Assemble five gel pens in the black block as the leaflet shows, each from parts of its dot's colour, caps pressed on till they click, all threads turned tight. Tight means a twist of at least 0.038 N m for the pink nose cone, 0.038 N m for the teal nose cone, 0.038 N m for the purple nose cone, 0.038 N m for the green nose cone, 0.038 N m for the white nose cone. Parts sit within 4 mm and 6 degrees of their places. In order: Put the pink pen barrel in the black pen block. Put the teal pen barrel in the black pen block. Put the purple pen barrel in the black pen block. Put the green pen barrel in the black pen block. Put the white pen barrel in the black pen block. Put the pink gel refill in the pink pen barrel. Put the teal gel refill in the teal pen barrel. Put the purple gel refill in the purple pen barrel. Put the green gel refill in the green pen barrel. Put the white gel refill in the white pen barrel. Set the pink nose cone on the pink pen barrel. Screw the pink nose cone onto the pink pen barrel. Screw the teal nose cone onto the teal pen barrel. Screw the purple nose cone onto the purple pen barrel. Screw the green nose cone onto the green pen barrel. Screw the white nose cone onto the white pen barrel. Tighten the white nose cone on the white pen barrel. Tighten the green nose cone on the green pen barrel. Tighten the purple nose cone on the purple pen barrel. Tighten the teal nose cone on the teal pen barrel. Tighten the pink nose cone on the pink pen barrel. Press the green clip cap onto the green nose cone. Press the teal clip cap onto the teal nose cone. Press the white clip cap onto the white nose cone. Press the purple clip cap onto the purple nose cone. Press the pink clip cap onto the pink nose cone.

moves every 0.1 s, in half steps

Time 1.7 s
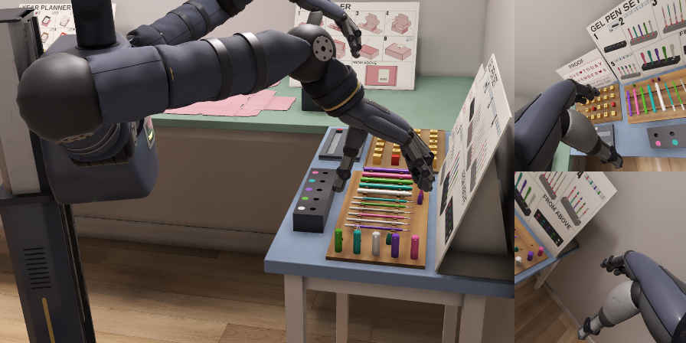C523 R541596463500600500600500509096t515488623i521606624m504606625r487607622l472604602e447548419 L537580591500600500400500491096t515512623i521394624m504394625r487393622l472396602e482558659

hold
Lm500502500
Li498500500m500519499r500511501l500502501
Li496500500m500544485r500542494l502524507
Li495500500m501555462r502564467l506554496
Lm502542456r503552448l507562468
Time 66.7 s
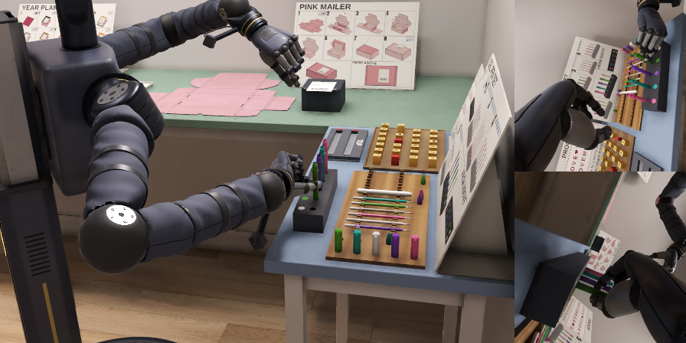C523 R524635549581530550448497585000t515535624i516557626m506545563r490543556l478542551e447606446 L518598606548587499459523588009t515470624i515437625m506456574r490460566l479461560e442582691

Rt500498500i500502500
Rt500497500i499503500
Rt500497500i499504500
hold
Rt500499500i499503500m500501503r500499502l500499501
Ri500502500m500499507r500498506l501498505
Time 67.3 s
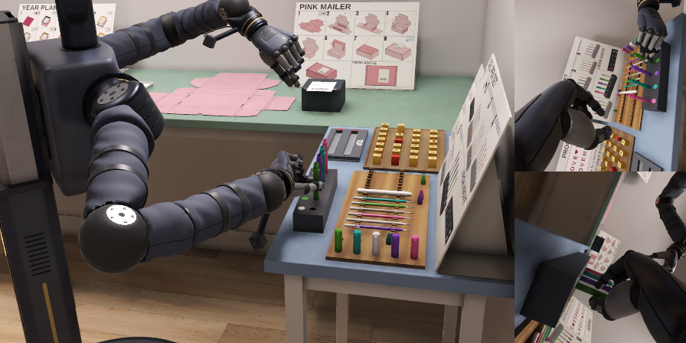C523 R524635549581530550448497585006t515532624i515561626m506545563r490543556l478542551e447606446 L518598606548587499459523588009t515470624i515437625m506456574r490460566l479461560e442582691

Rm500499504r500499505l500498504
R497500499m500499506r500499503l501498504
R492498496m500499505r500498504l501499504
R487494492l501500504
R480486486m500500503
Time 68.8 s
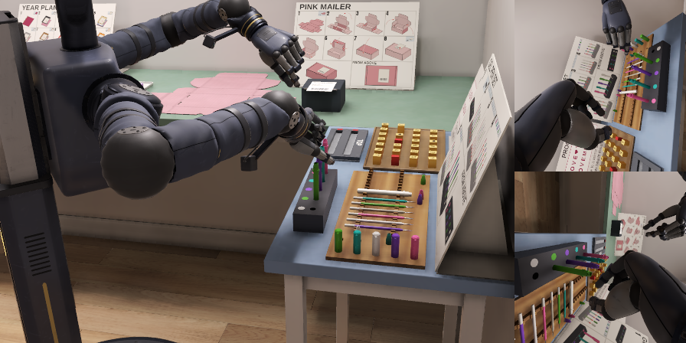C523 R531619544568570522470499595006t515531624i515563626m507544574r490540566l479539559e461579448 L518598607548587499459523588009t515470624i515437625m506456574r490460566l479461560e442582691

R554504515493518530500
R551510518493518530500
R549514519493516530500
R550518521493516530500
R548520522493516530500
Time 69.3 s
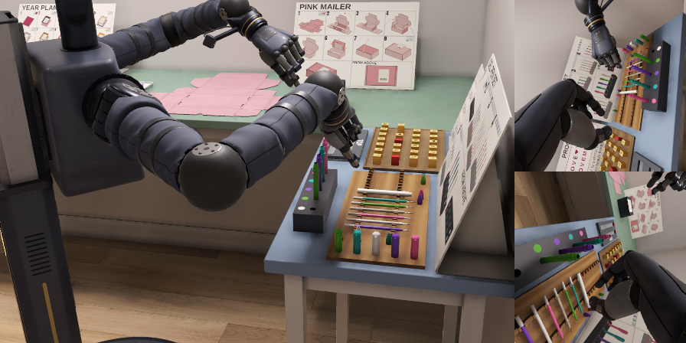C523 R544623549547588508486499599006t515531624i515563626m507544574r490540566l479539559e484590457 L518598606548587499459523588009t515470624i515437625m506456574r490460566l479461560e442582691

R546520522496516531500
R546522522498516530500
R544526523498516530500
R542528524498516530500
R542528524500516530500
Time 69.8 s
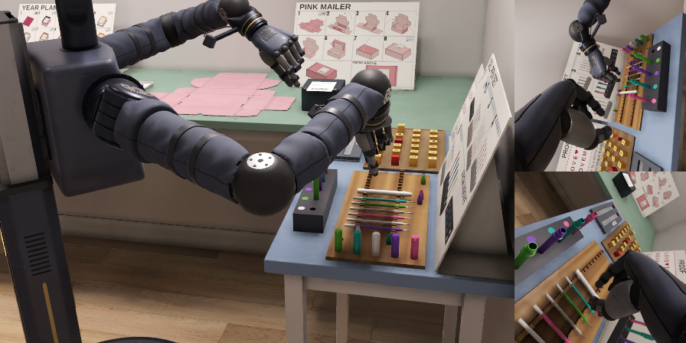C523 R556631555519598500502500600006t515531624i515563626m507544574r490540566l479539559e500600471 L518598606548587499459523588009t515470624i515437625m506456574r490460566l479461560e442582691

R542528524502516531500
R539530522502516531500e537510551
R537532521502516529500e532510550
R529528517504516528500
R524524515506516530500
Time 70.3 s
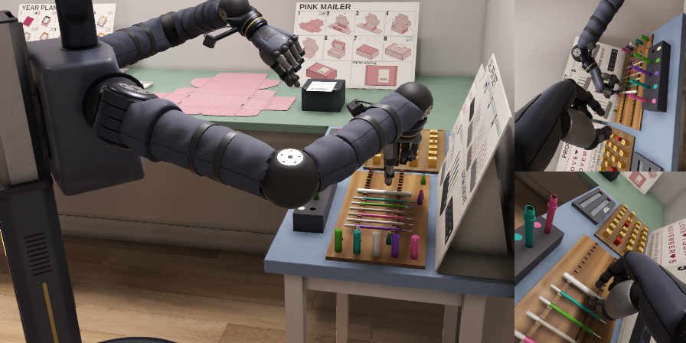C523 R565639561488599502517500599006t515531624i515563626m507544574r490540566l479539559e510604486 L518598607548587499459523588009t515470624i515437625m506456574r490460566l479461560e442581691

R518518509506516530500
R512512504507516527500
R504506501504510518500
hold
R499500503
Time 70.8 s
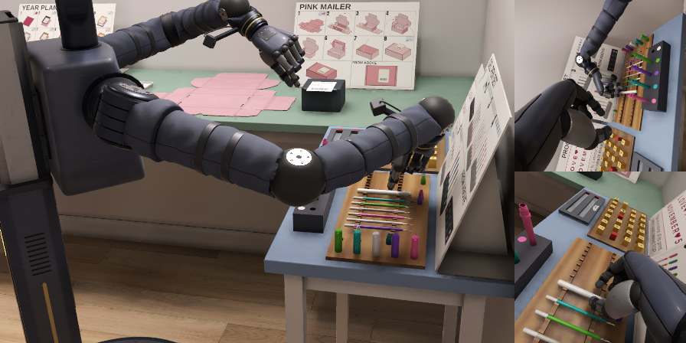C523 R567642562469595508527501596006t515531624i515563626m507544574r490540566l479539559e513606492 L518598606548587499459523588009t515470624i515437625m506456574r490460566l479461560e441581691

hold
hold
R502508499501500497500
R501518497
R499524498
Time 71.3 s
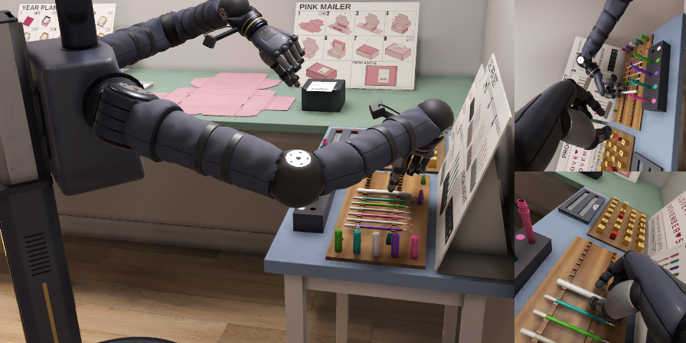C523 R567644562470595508527500596006t515531624i515563626m507544574r490540566l479539559e512607491 L518598607548587499459523588009t515470624i515437625m506456574r490460566l479461560e441581691

R499522498
R500516500
R500510500
R500506500
hold
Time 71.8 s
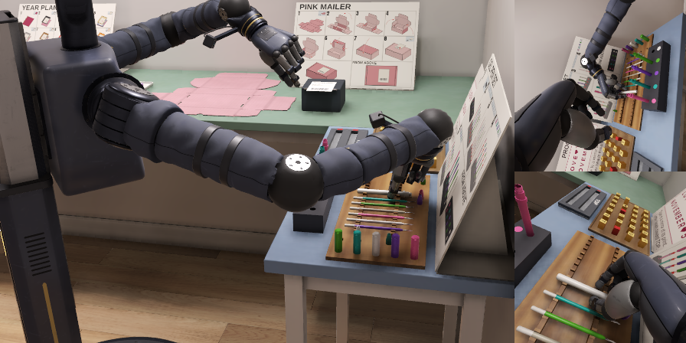C523 R567648562470595509527500596006t515531624i515563626m507544574r490540566l479539559e512609491 L518598607548587499459523588009t515470624i515437625m506456574r490460566l479461560e441581691

hold
Rt500504500i500494499
Ri501493499
R499498503t500504500i501494500
hold
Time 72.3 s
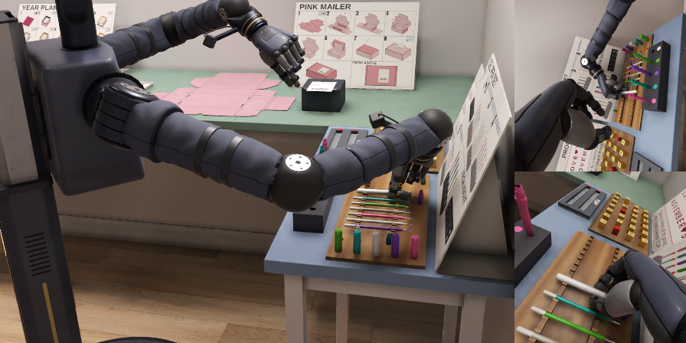C523 R567648562470595509527500596001t515534625i516558626m507544574r490540566l479539559e512609492 L518598606548587499459523588009t515470624i515437625m506456574r490460566l479461560e441581691

R500500500t500504499i500496499r500500499
Rt501510497i501492497m500500497r500500497l500500498
R500500500t502513495i502489495
Rm500500497r500500497l501500497
Rt501513496i502488496m500500497r500500497
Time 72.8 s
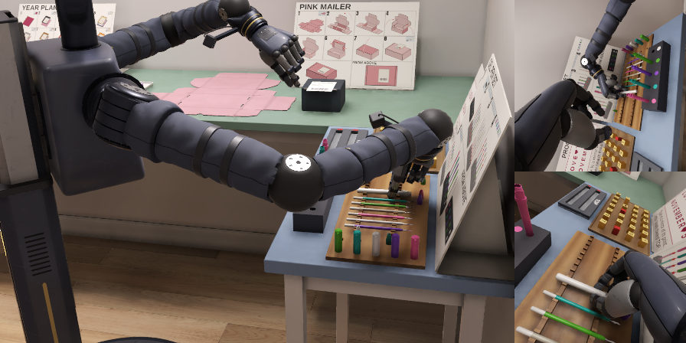C523 R567648562470595509527500596000t515536624i517556625m507544571r490540563l479539557e512609492 L518598606548587499459523588009t515470624i515437625m506456574r490460566l479461560e441581691

Rm500500497l501501498
Rm500500497r500500497l500500498
Rm500500497l500500498
R500494500m500500497r500501497l500500498
R497486499499498498500
